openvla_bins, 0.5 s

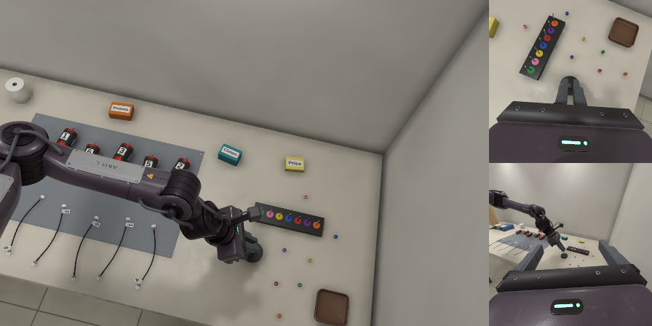R 132 365 657, -17 -83 53, 98 -17 4, 110. L 18 188 1010, 50 37 78, 10 87 -48, 9. Camera 1033, 8 -48 -87

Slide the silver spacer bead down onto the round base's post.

128 128 128 128 128 128 255 132 128 129 128 128 128 18
